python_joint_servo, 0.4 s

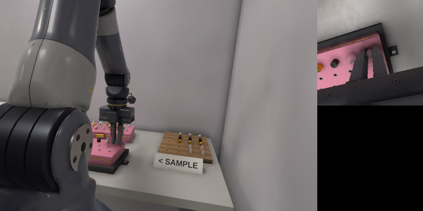R joints -29 26 108 0 45 6, 373 174 923, 1 0 -100, 40 -92 0, 11. Torso joints 507. Base. Camera -51 -260 1174, 83 52 -19, 54 -84 6
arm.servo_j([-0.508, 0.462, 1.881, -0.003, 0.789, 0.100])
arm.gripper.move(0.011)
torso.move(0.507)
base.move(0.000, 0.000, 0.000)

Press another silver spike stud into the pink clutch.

arm.servo_j([-0.508, 0.484, 1.888, -0.003, 0.761, 0.100])
arm.gripper.move(0.000)
